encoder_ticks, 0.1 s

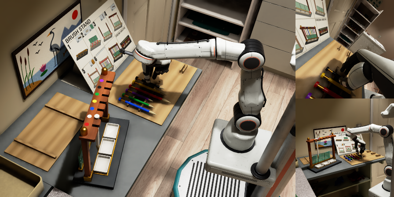R joints -9 6 96 -70 111 78, 538 -58 967, 1 1 -100, -20 -98 -1, 18, tips 21 47 177, 34 86 178, 9 86 178, -14 57 94, -31 55 85. Torso joints 341. Base. Camera 295 1187 2159, 13 -67 -73, -96 -26 7
1947,2119,3142,1247,3316,2930,18,21,47,177,34,86,178,9,86,178,-14,57,94,-31,55,85,341,0,0,2048

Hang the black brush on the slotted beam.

1946,2121,3166,1259,3292,2956,16,21,48,177,34,85,178,9,85,178,-14,57,94,-30,55,84,341,0,0,2048
